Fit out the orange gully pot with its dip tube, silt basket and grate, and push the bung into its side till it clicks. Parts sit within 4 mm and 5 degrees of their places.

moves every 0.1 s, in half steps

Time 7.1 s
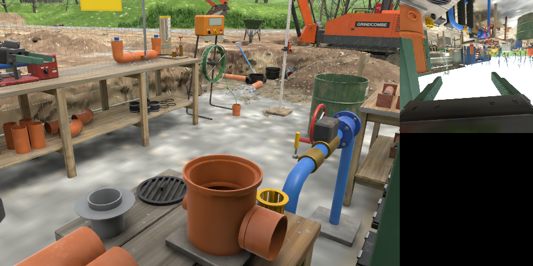C521 R374537518597516517482505598110e297500424

hold
B502503498
B506510491
B513520482
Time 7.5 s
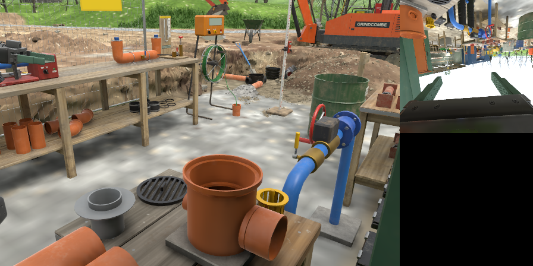C521 R376537519597516515484505599110e297500426

R504502505 B520531474
B525539467
B530546461
B533550456
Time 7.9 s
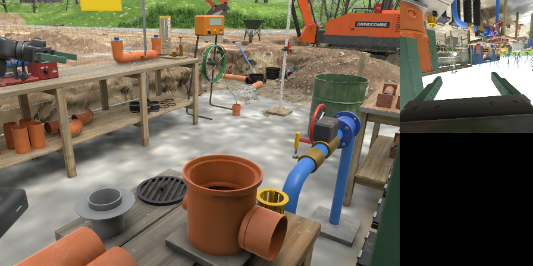C521 R393537528599516505494505600110e304500442

B536553454
B536554453
B536553453
B533550456
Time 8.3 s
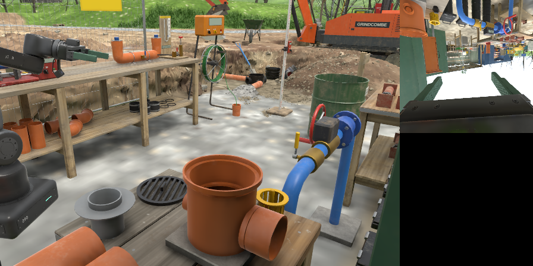C521 R416537537598516491508505600110e316500464

B530545460
B525539466
B520531473
B514522481
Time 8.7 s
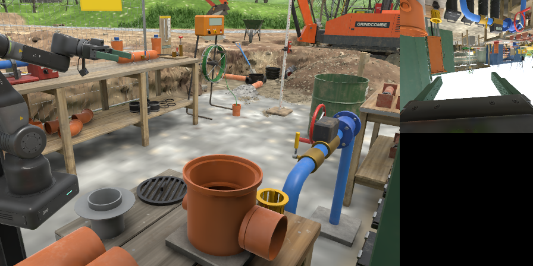C521 R433538541597516482518505598110e327500479

B508511490
B503506495
B501510493
B503522485
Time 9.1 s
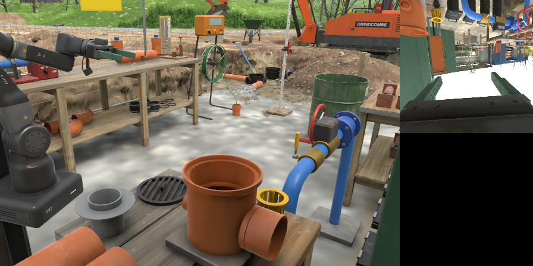C521 R436537541597516479520505598110e329500483

B507534476
B510545469
B511553463
B513558459
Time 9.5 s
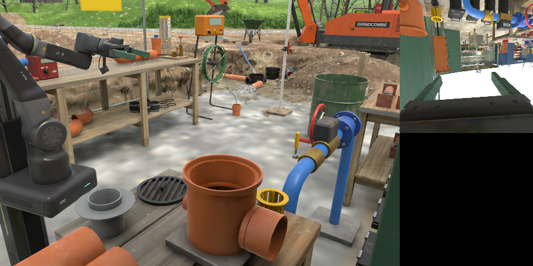C521 R448537550594516470529505595110e336500500

B514562456
B514564454
B514563454
B513560457
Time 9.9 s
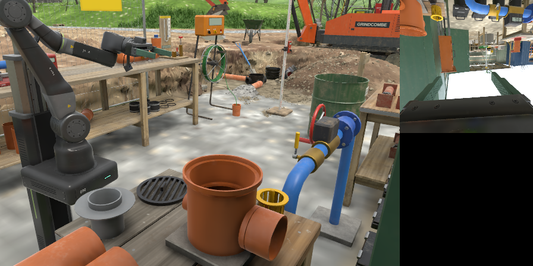C521 R467537558589516457542505590110e348500524

B512555461
B510547466
B509538472
B506528480
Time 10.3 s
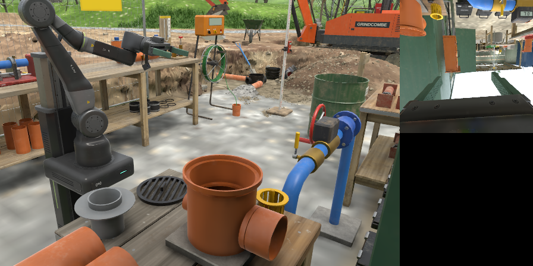C521 R480537562585516449551505586110e360500541

B503517488
hold
hold
hold
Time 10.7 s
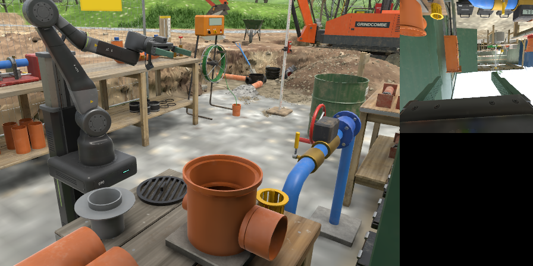C521 R482537562584516448552505585110e362500544

hold
hold
hold
hold
R496510485508504500500
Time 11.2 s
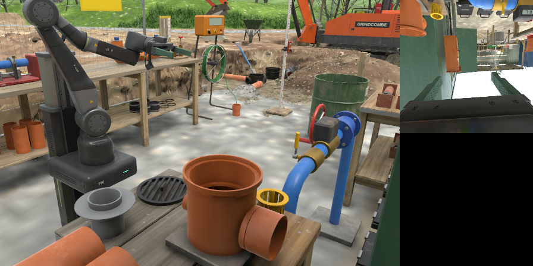C521 R482537562584516448552505585110e362500544

R489520468517508501500
R483526455523514502500
R481530447528518503500
R478534444532520501500
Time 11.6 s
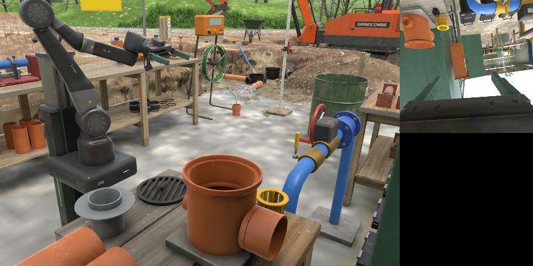C521 R479543554579526444560492580110e358502544

R478536444531520500500
R478534444531522500500
R478532446529524500500
R479532448529526498500
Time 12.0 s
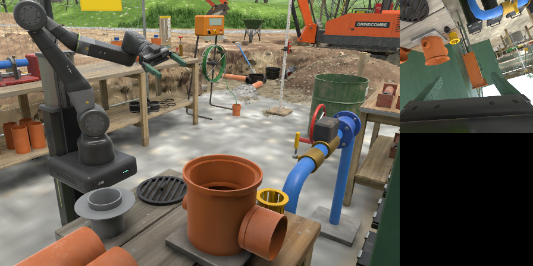C521 R474550542569539439571475565110e352503547

R479532448528526496500
R480530450526526497500
R480530452526528497500
R482530451524528497500
